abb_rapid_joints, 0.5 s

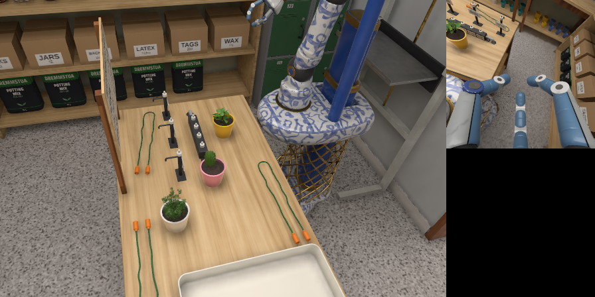R joints 76 -16 -22 125 44 83 -10, 193 -252 301, 77 2 -63, -8 -99 -13, 31, tips 0 -29 147, 19 10 147, -19 10 147. Torso joints 493. Base. Camera 752 1067 953, -23 -66 -71, -96 28 5
MoveAbsJ [76.2,-16.5,-22.0,125.2,44.2,82.6,-9.9], vmax, fine, tool0;
g_MoveTo 31.4;
Set_thumb [0.0,-28.5,146.7];
Set_index [18.5,10.5,146.7];
Set_middle [-18.5,10.5,146.7];
Set_torso [493.2];
Set_base [0.0,0.0,0.0];

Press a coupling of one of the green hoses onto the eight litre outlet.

MoveAbsJ [49.3,0.8,-9.7,106.9,38.4,73.3,38.0], vmax, fine, tool0;
g_MoveTo 31.6;
Set_thumb [0.0,-29.2,146.9];
Set_index [18.7,10.2,147.0];
Set_middle [-18.7,10.2,147.0];
Set_base [0.1,-0.1,0.0];
